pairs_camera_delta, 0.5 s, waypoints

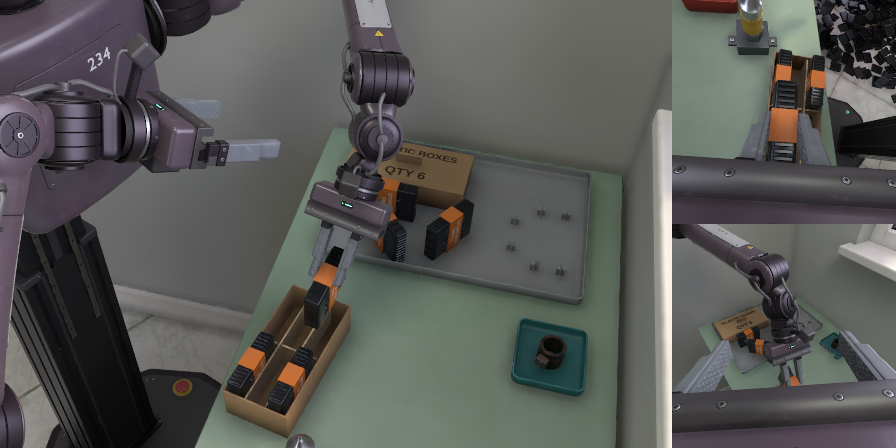R -113 -110 909, 73 -9 68, 63 45 -63, 110. L -12 69 1130, -32 93 20, -91 -36 21, 27. Base. Camera 1052, 0 -70 -72

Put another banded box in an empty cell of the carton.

R: position x=+0 y=+0 z=+1 rotation rx=+0.0 ry=-0.1 rz=+0.0 | L: position x=+0 y=+34 z=+28 rotation rx=+0.3 ry=+0.6 rz=+0.9 grip=-3 | base forward=+0 left=+0 turn_left=+0.0
